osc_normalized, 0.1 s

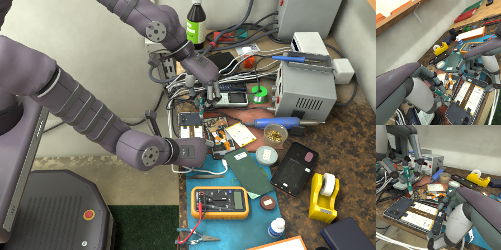R 637 15 796, 5 50 -87, 100 0 6, 38, tips 17 5 134, 15 81 135, 7 35 80, -9 32 70, -22 32 62. L 669 112 881, 5 -9 -99, -87 48 -9, 3, tips 15 -33 139, 24 -49 140, 7 -54 141, -9 -29 61, -22 -33 54. Camera 604 -506 1549, 3 63 -78, 100 -4 1

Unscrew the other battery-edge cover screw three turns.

[0.000, 0.000, 0.000, 0.000, 0.000, 0.000, 0.59, -0.003, -0.008, 0.001, 0.000, 0.000, 0.000, 0.000, 0.000, 0.000, 0.000, 0.000, 0.000, 0.000, 0.000, 0.000, -0.002, -0.003, 0.000, 0.006, -0.005, 0.069, 1.00, 0.000, 0.000, 0.000, 0.000, 0.000, 0.000, 0.000, 0.000, 0.000, 0.000, 0.000, 0.000, 0.000, 0.000, 0.000]
